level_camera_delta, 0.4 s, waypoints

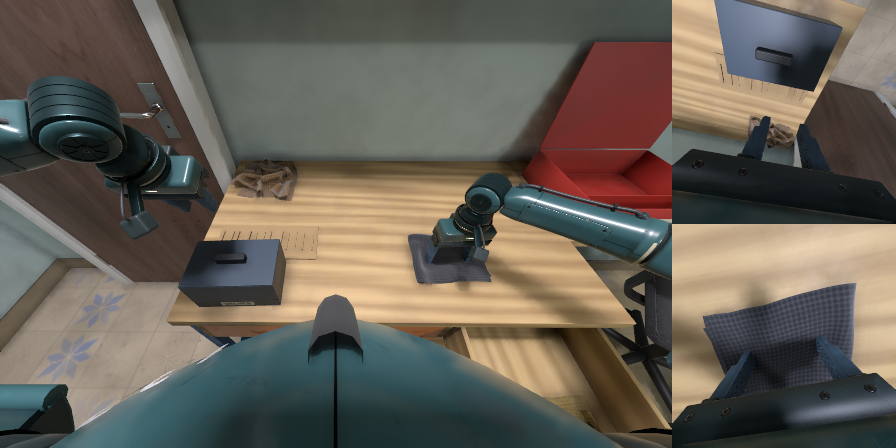R 280 500 330, 0 100 0, -100 0 -5, 85. L -250 301 310, 0 92 40, -100 0 0, 38. Base. Head 0 49. Camera 1296, 0 75 66, 100 0 0

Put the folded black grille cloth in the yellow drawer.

R517501487500500500500 L500500500 B500500500
